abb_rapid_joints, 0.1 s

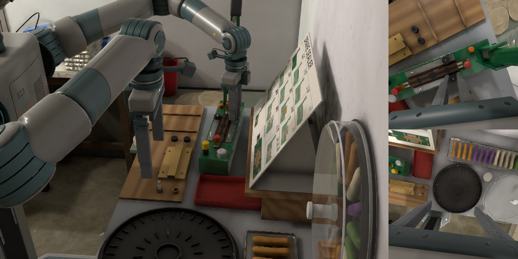R joints 118 47 -89 114 -64 101 -110, 496 -232 292, 0 0 -100, 0 -100 0, 128. L joints 106 42 -113 91 -78 78 26, 657 291 85, 0 0 -100, 33 94 0, 21. Torso joints 664. Base. Camera 689 -1047 870, -10 84 -53, 99 10 -3
T_ROB_R: MoveAbsJ [117.6,46.9,-89.4,114.2,-64.1,100.7,-110.1], vmax, fine, tool0;
T_ROB_R: g_MoveTo 128.0;
T_ROB_L: MoveAbsJ [106.3,42.0,-113.4,91.2,-78.1,77.6,26.1], vmax, fine, tool0;
T_ROB_L: g_MoveTo 21.4;
Set_torso [663.6];
Set_base [0.0,0.0,0.0];

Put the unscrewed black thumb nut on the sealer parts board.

T_ROB_L: MoveAbsJ [107.4,41.5,-115.0,90.9,-77.0,76.8,60.0], vmax, fine, tool0;
T_ROB_L: g_MoveTo 9.3;
